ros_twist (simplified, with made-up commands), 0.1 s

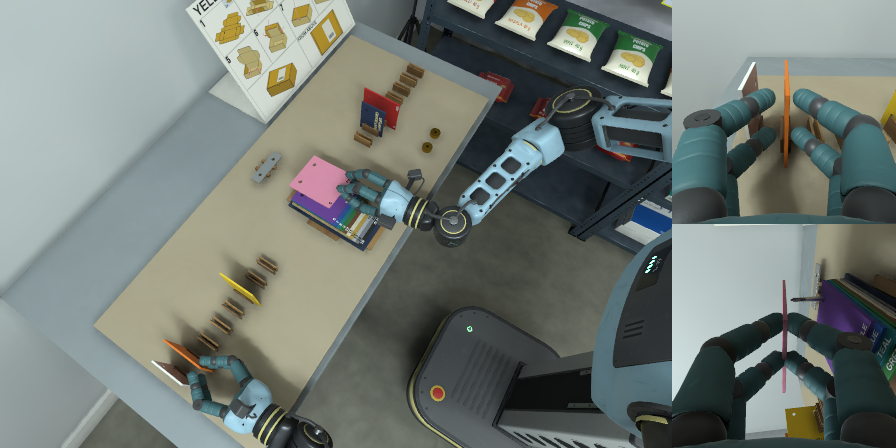R 592 -31 956, 99 7 -11, -11 0 -99, 0, tips 19 -5 130, 19 7 131, -19 7 130, -19 -6 131. L 614 405 921, 100 -2 -9, -2 -100 0, 13, tips 19 15 131, 19 -15 131, -19 -15 131, -19 14 131. Base. Camera 386 323 1674, 23 -34 -91, -84 -54 -1

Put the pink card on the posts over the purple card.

right_twist: {linear: {x: -0.001, y: 0.005, z: -0.014}, angular: {x: -0.01, y: 0.07, z: 0.00}}
right_gripper: {position: 0.000}
right_thumb: {thumb_x: 0.000, thumb_y: 0.000, thumb_z: 0.000}
right_index: {index_x: 0.000, index_y: 0.000, index_z: 0.000}
right_middle: {middle_x: 0.000, middle_y: 0.000, middle_z: 0.000}
right_ring: {ring_x: 0.000, ring_y: 0.000, ring_z: 0.000}
left_twist: {linear: {x: 0.000, y: 0.000, z: 0.000}, angular: {x: 0.00, y: 0.00, z: 0.00}}
left_gripper: {position: 0.013}
left_thumb: {thumb_x: 0.000, thumb_y: 0.000, thumb_z: 0.000}
left_index: {index_x: 0.000, index_y: 0.000, index_z: 0.000}
left_middle: {middle_x: 0.000, middle_y: 0.000, middle_z: 0.000}
left_ring: {ring_x: 0.000, ring_y: 0.000, ring_z: 0.000}
cmd_vel: {linear: {x: 0.000, y: 0.000}, angular: {z: 0.00}}
